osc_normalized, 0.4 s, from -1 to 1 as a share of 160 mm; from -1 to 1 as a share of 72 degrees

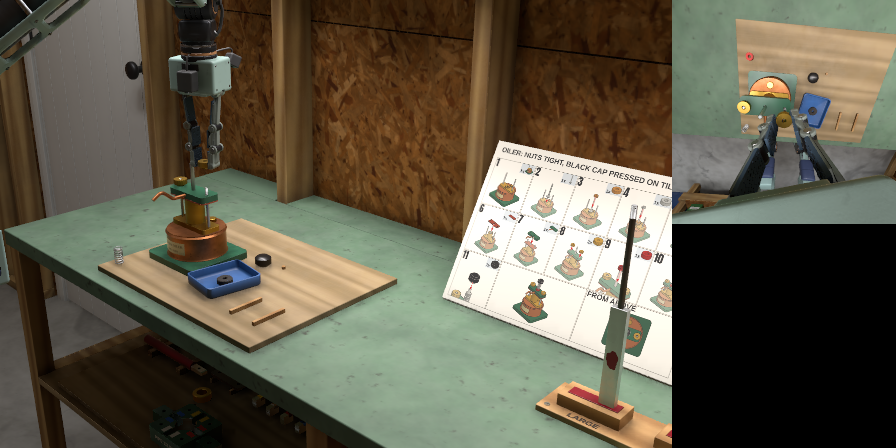R 557 61 229, -1 1 -100, 34 -94 -1, 25. Base. Camera -305 -1130 650, 66 66 -36, 70 -71 0

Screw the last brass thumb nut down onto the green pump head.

[-0.002, -0.004, -0.180, -0.001, 0.001, 0.075, 1.00, 0.000, 0.000, 0.000]
